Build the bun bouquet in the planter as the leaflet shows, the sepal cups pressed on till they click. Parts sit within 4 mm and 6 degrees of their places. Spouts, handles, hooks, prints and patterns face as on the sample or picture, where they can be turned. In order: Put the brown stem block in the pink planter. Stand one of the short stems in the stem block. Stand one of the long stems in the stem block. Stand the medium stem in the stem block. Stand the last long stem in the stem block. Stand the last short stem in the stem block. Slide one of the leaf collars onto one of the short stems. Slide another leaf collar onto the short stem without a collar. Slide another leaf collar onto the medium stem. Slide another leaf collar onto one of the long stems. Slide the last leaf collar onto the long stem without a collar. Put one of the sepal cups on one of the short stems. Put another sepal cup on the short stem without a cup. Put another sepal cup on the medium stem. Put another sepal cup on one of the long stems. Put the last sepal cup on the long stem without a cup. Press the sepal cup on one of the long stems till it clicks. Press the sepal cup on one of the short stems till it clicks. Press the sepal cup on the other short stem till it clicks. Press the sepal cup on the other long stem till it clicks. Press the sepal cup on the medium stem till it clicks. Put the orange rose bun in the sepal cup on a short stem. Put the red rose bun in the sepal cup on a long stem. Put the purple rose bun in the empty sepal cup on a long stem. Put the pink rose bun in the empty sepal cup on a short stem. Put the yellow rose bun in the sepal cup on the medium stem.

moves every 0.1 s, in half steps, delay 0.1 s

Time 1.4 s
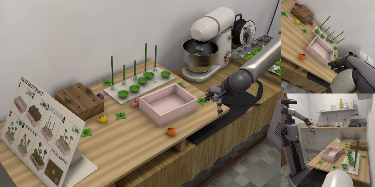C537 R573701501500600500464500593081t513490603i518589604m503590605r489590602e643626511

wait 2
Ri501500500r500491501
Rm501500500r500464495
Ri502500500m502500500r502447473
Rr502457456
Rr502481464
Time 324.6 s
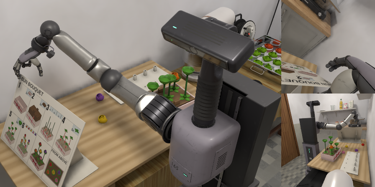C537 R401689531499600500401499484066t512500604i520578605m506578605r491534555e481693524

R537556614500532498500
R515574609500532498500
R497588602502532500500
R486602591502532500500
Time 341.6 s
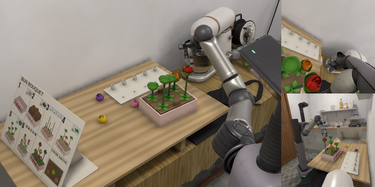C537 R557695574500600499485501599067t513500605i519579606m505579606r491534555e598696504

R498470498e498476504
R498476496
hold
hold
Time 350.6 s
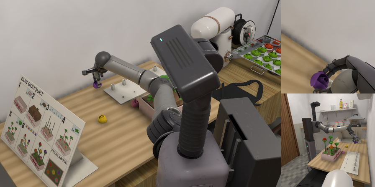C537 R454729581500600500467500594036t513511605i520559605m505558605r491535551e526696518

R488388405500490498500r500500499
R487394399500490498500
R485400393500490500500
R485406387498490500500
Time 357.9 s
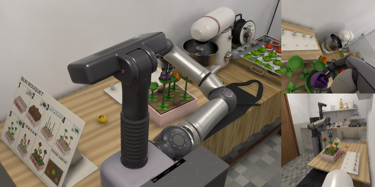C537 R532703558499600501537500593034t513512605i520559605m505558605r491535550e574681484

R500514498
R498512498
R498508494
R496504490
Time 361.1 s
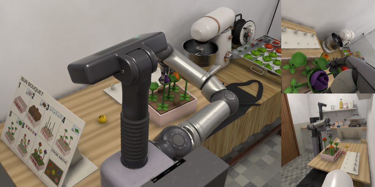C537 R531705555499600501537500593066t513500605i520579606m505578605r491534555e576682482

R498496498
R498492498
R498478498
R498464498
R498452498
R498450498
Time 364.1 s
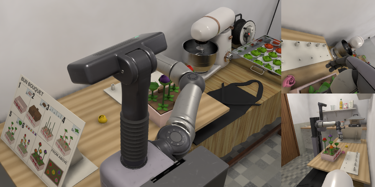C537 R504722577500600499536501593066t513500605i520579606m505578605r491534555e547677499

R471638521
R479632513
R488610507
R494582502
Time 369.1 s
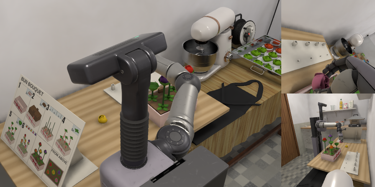C537 R510717579500600500541500591035t513510605i520558605m506557605r491535550e549676498

R587474486
R567504489500504500500t501507499i500497500m499495499
R540516492
R520514495
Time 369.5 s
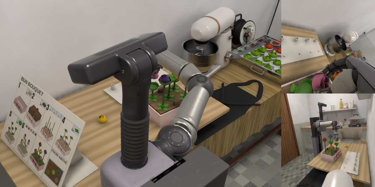C537 R522715577500600500543500590034t513511604i520558605m505557605r491535550e557677495

hold
hold
hold
hold
R488502489
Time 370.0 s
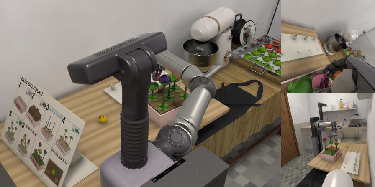C537 R523717577500600500543500590033t514511604i520557605m505556605r491535550e558677494

R481506481t499506500
R479516479500500498500
R483526481
R489526487
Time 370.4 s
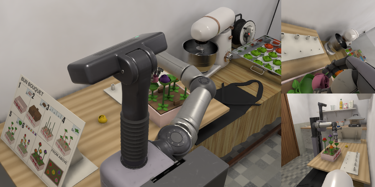C537 R520719575501600500543499590033t513511605i520557605m505556605r491535550e558677494

R494522492t499505500m500497499
R498514496
R500512496
R500512498i500499500r500500501
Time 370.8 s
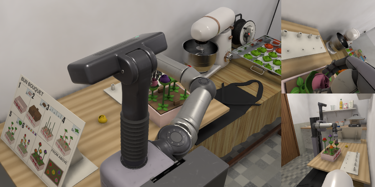C537 R520722574501600500543499590033t512511605i520557605m505556605r491535550e559678494

R500514498
R498514498
R498512498
R498508496
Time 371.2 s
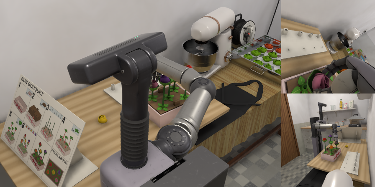C537 R520725574501600500543500590034t512511605i520557606m505556605r491535551e559679494

R498502492
R498500490
R498498490
hold
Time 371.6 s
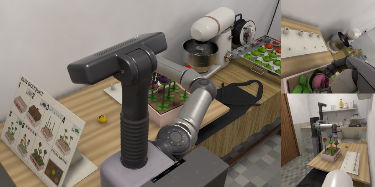C537 R519725573501600500543500590034t512511605i520557606m505556605r491535551e559679494

hold
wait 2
R498498496t501505499
hold
hold
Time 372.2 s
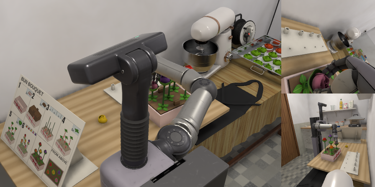C537 R519725572501600500543500590033t513511605i520557606m505556605r491535551e560679494

hold
R500498496
hold
hold
hold
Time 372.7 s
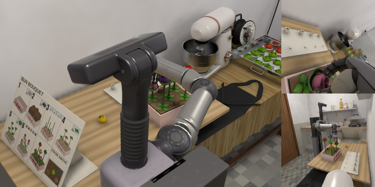C537 R519725572501600500543499590033t513511604i520557606m505556605r491535551e560679494

R498498496
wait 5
Rt500502500m500498500
Rt500501500i500499500m500499500
Rt500498500i500502500m500502500
Rt500497500i500503500m500503500
Rt500496500i500505500m500504500
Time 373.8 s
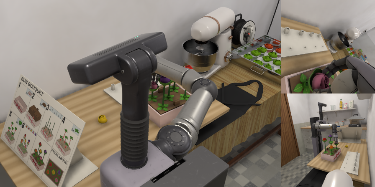C537 R519725572501600500543499590037t513509604i520559606m505558606r491535551e560679494

Rt500493500i500512500m500512500r500500501
Rt500487500i500519500m500519500r500499503
Rt500491500r500499503
Rt500497500r500499503
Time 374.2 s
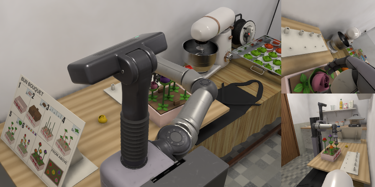C537 R519725572501600500543500590066t513498605i520576606m505575606r491534553e560679494

Rt500502500r500500502
hold
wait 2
R500494498
R500484498
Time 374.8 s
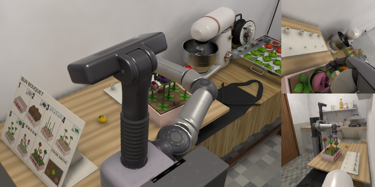C537 R519725572501600500543500590067t513499605i520579606m505578606r491534555e560679494

R500468498
R498456498
R498450498
R498456498
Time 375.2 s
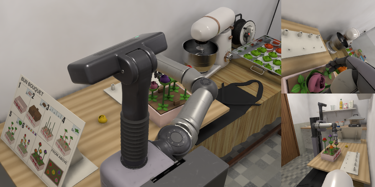C537 R519720572501600500543499590067t513499605i520579606m505578606r491534555e560678493

hold
hold
R500494498
hold
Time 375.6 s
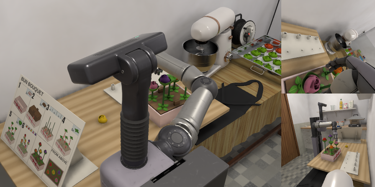C537 R519716572501600500543500590067t513499605i520579606m505578606r491534555e560677493

hold
R486496501500496500500
R470498507500492500500
R437510513500484500500
R409528516500478500500
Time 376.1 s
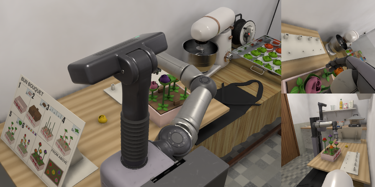C537 R516716573501600500540500592067t513499605i520579606m505578606r491534555e557676495

R385544513500472500500e431510529
R376556506500468500500e429516527
R372564492500466500500
R375570478500466502500
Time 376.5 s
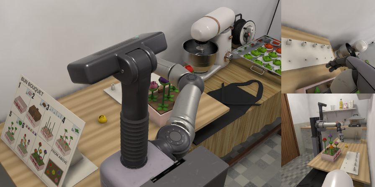C537 R497725575501600500525500597067t513499605i520579606m505578606r491534555e546677499

R382572462500466502500
R388574449500466502500
R395572433500466500500
R402572421500466502500
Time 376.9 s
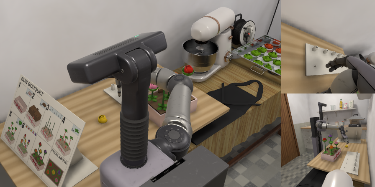C537 R479736568501600500506500600067t513499605i520579606m505578606r491534555e538680501

R412568410500468502500e484522503
R424564408500470502500e488526503
R442550419500474500500e492520502
R459536438500480500500
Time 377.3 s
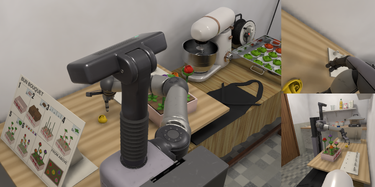C537 R466747555500600500489500599067t513499605i520579606m505578606r491534555e536683501

R478520463
R489508481
R496502492
hold
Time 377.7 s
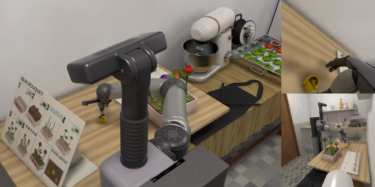C537 R463750550500600500484500599067t513499605i520579606m505578606r491534555e535684501

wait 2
R500508498t499505500i500497500m500496500
R500520496
R500534496t500505500i500497500m500496500
R500542496t500505500i500497500m500495500
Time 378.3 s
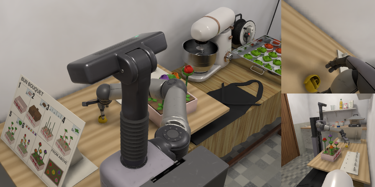C537 R463752550500600500484500599060t512503605i520576606m505575606r491534555e535685501

R500540498t500505500i500497500m500495500
R500532498t500504500i500497500m500495500
R500520498500500502500t500504500i500497500m500495500
Rt500504500i500497500m500494500
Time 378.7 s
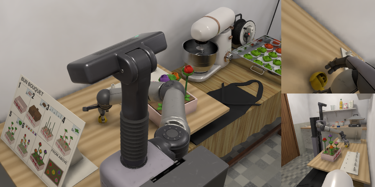C537 R463758550500600500484500599050t513508605i520573606m505569606r491534555e533687501

Rt500504500i500497500m500494500
Rt500504500i500496500m500494500
Rt500499500i500496500m500499500
Ri500496500m500500499
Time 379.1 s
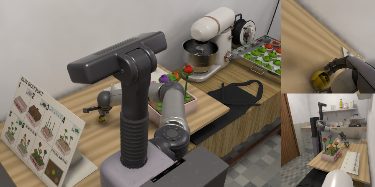C537 R463759550500600500484500599043t513511605i520569606m505564606r491534555e533687501

Ri500495500
Ri500495500
Ri500494500
Ri500494500
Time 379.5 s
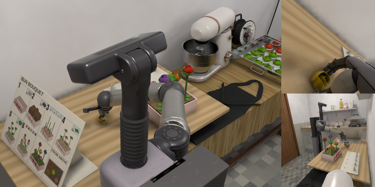C537 R463759550500600500484500599042t513510605i520563606m505564605r491534555e533687501

Rt500505500i500498500m500499500
Rt500507500i500499499m500498500r500500498
Ri500499499m500497500
Ri499497499r500500497
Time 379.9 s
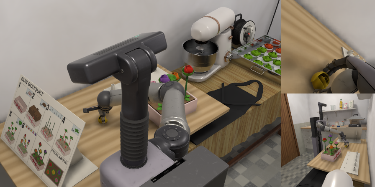C537 R463759550500600500484500599039t512511605i520563606m505563605r491534554e533687501

Ri499496499
Rt501505499r500501498
hold
hold
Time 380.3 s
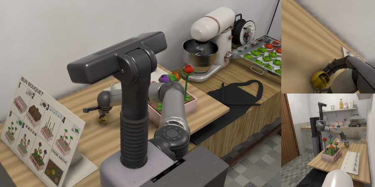C537 R463759550500600500484500599038t513512604i520562605m505562605r491535551e533687501

R500484498
R500464498500496500500
R508432502500490500500
R518404505500482500500
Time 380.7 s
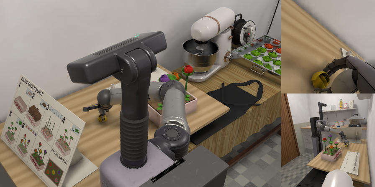C537 R463755550500600500482500598037t513512604i520562605m505562605r491535551e535685501

R537386512500476500500e567468489
R555378519500472500500
R575382528500470500500
R586390534500468500500
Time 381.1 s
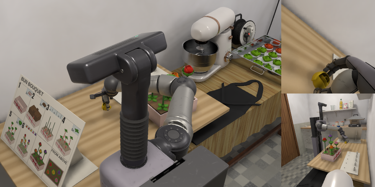C537 R471737553500600499469500595037t513513604i520561605m505562605r491535551e546680499

R598400539500468500500
R606408541500468500500
R612416543500468500500t500505500i500496500m500498499
R616424546502468498500m500497499r500500499
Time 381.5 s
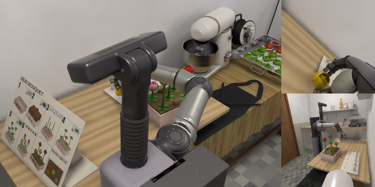C537 R487722559500600499453501588036t513513604i520561605m505562605r491535551e559678494

R620430548502468498500t500506500
R622436548502468498500r500500499
R626444550500468500500r500500499
R626450550500468500500
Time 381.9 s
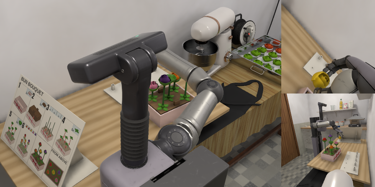C537 R506712567500600499438500579035t513513605i520561605m505561605r491535550e565678491

R626458550500468500500
R620468546500470498500
R596482537502474498500
R569494527502482500500
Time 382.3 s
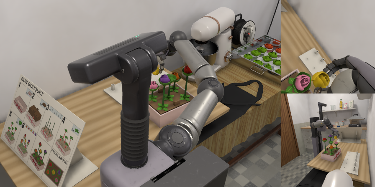C537 R526706575500600499426501568035t513513605i520561605m505561605r491535550e563676491

R539502514
hold
R506500500500498498500
Rt500504500
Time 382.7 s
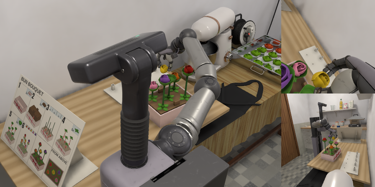C537 R531707577500600500424500564035t513514605i520561605m505561605r491535550e562676492

Rr500500501
hold
Rt500504499
R504498496
R512498495
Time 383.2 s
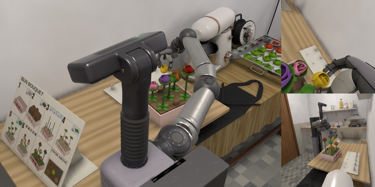C537 R531707577500600499423501564035t512513605i520560605m505561605r491535550e561676493

R525504489
R537510486
R537518486
R529522487
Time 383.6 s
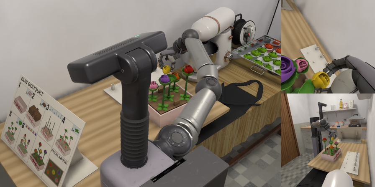C537 R535708576500600499423501564035t512513604i520560605m505561605r491535551e564677491

R516522493
R506518494
R502514498
R500512498
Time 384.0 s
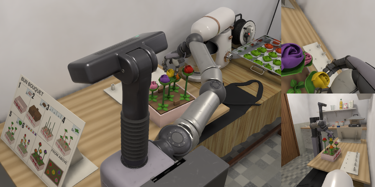C537 R538711575500600499423501564035t512513604i520560605m505561605r491535551e566678490

R500512498
R500514498
R498516498
R498514498
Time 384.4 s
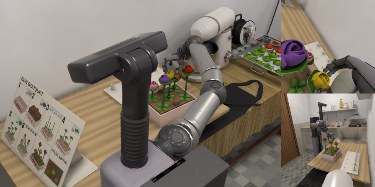C537 R538714575500600499423501564035t512513604i520560605m505561605r491535551e567679490

R498510496
R498504492
R499500488
R497498488
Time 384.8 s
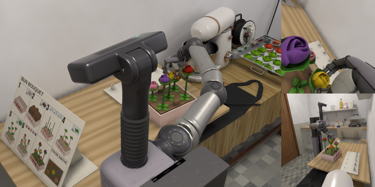C537 R538716575500600499423501564035t512513604i520560605m505561605r491535551e568679489

hold
R498498494
hold
Rt501505500
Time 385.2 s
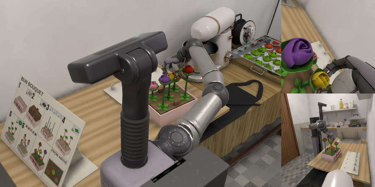C537 R538716574500600499423501564035t512513604i520560605m505561605r491535551e569680488

hold
hold
R498498496
R498498494
hold
